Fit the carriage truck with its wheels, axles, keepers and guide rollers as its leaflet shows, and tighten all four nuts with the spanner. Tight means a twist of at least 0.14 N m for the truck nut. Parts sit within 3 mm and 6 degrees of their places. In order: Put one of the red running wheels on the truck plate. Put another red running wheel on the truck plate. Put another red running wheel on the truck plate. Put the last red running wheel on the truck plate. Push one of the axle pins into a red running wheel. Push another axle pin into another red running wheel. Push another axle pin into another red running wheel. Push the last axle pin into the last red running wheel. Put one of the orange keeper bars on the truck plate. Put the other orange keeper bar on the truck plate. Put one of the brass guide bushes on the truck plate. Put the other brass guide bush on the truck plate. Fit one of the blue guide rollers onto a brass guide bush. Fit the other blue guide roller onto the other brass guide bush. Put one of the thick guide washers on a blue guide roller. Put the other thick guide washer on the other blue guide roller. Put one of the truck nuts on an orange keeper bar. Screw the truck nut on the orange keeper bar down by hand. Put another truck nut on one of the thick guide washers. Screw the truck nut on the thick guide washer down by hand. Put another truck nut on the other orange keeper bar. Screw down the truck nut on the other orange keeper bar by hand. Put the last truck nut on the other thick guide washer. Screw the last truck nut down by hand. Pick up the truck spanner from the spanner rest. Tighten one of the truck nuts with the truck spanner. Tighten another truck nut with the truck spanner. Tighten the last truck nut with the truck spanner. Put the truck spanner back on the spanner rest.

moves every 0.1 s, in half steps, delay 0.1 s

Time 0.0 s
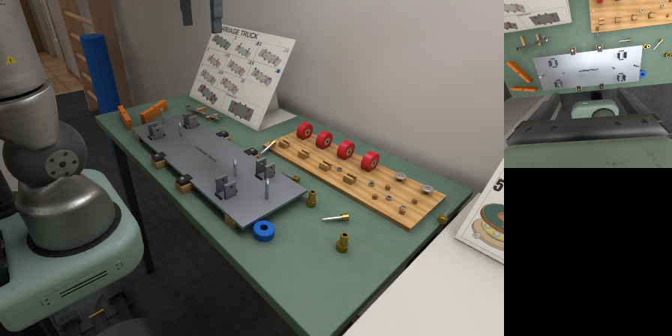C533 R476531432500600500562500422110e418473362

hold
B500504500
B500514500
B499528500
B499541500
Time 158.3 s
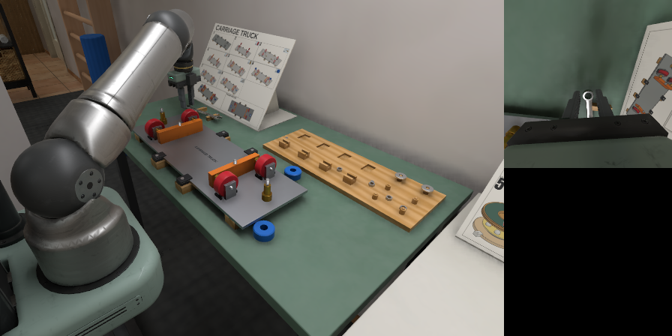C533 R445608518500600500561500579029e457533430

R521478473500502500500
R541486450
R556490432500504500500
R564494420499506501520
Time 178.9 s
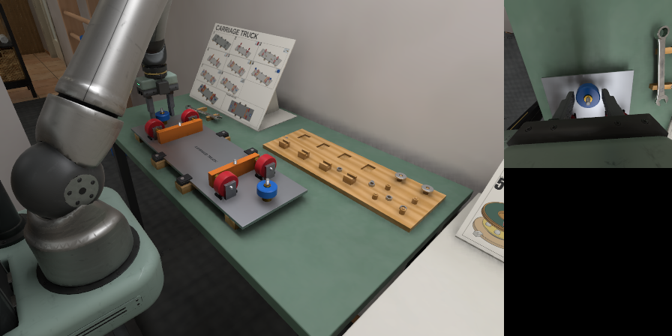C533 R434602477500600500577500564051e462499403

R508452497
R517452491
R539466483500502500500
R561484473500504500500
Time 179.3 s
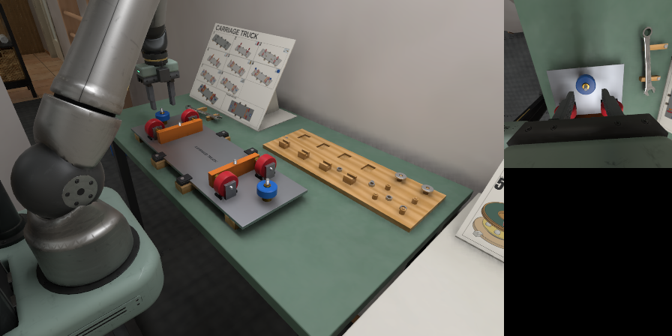C533 R438592474500600500577500563051e463495396

R583496464500504500500
R596500457500504500487
R600502455499506501500
R600502455
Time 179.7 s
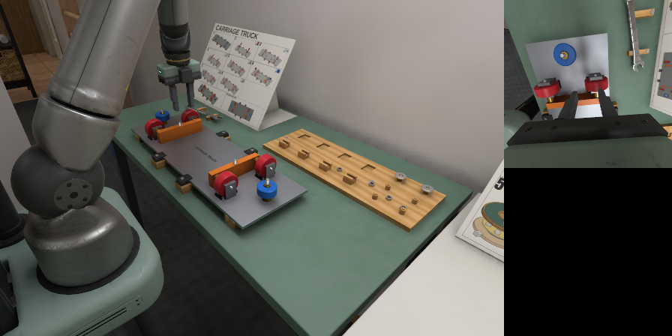C533 R459592466500600500580500560038e469491386

R600502455500504500500e532494456
R600502455499506499500e531496457
R600504455499506499500
R600506455500504500500
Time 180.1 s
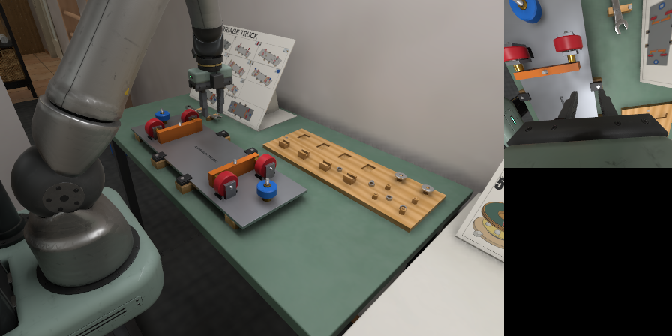C533 R481592456500600500582500557038e476490377

R601506454500504500500
R600506455500506500500
R599504457
R600504455499504499500
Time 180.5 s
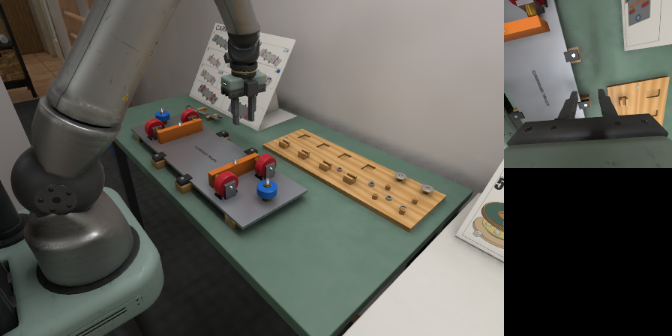C533 R503593446499600500584501555038e482491369

R601506454499506499500
R600506455501506499500
R600506455501504499500e539520471
R597506455500504500500e542526474
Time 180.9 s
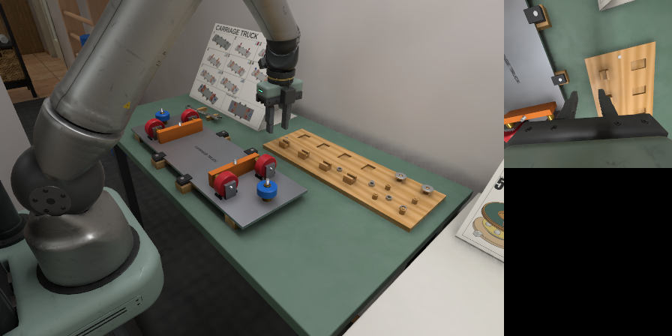C533 R526595436500600500586500552038e490495364

R600506455500506500500
R600504455
R600506455499504499500
R600506455499506499500
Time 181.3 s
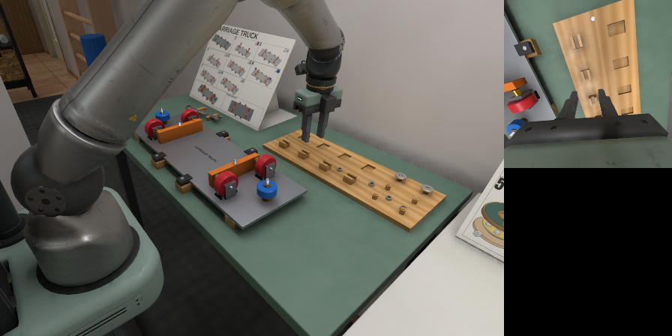C533 R549596426500600500587500548038e499501359

R599506457500506500500
R600506455
R600506455501504499500
R600506455500506497500
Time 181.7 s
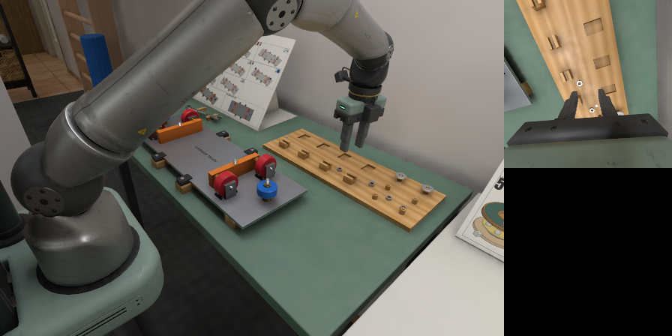C533 R571597416499600500589501545038e508511357

R599504457499506499500
R593508459
R572516467500502500500
R549522478501502499500
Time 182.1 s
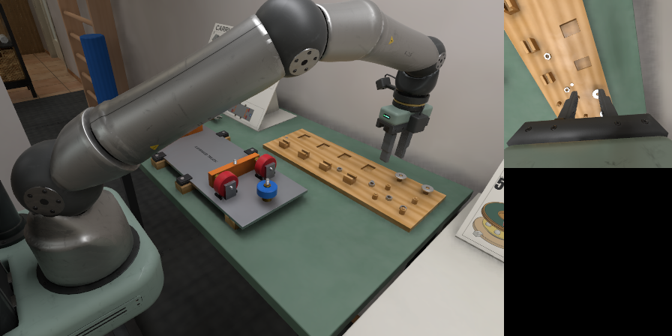C533 R591599407499600500591501542038e516525359

R527528490500502497500
R510532496
R503520500
hold
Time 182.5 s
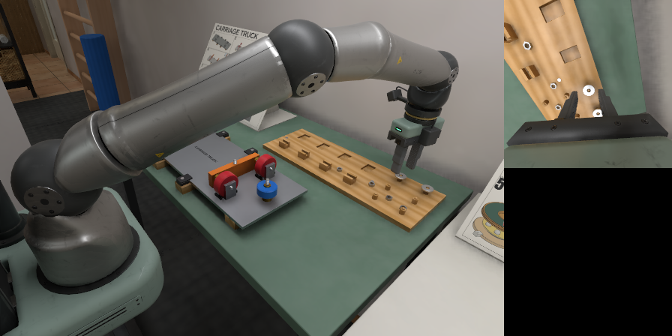C533 R594605405500600500591500542038e518529360

hold
hold
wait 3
R500510500
R500518500
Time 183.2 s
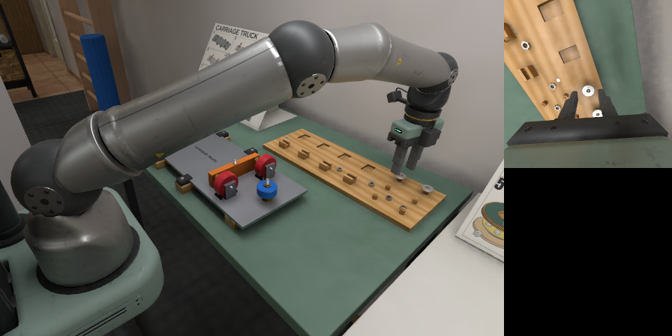C533 R594605406500600500591500542038e518529360

R500522500e507512496
R500520500
hold
hold
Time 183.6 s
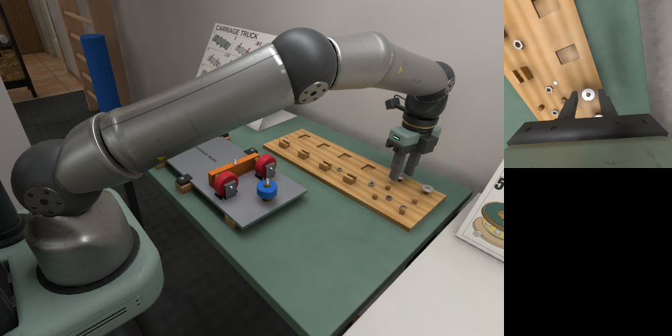C533 R594609406500600500591500542038e519531359

R500500500500500500477
hold
hold
hold
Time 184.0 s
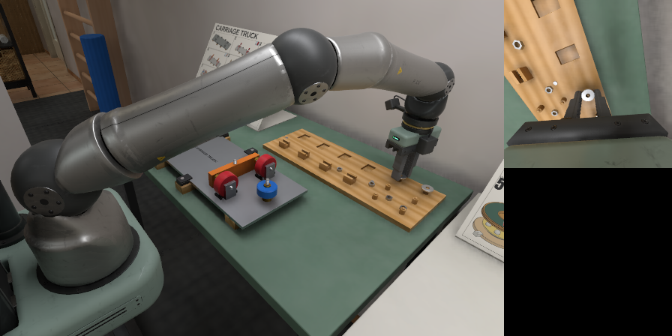C533 R594609406500600500591500542024e519531359

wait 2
R500490500
R500478500
R491470497
R477472495
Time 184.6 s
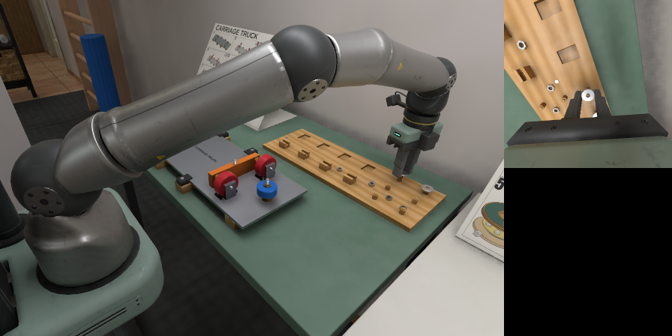C533 R594605405500600500591500542024e518529359

R453476488
R428480479
R411480474
R405482474
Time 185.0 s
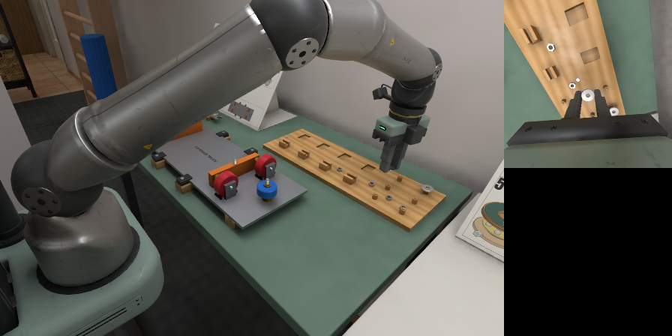C533 R579601401501600500591499542024e510513350

R402482474500500503500
R402482474e440434464
R402482474
R404484473
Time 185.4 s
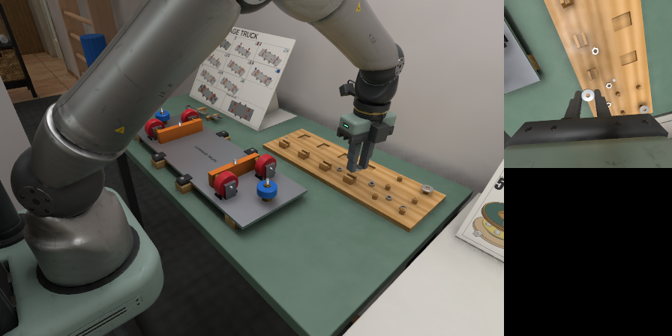C533 R558597395500600500591500542024e496497343

R402482474
R402482474
R404482473
R405482474
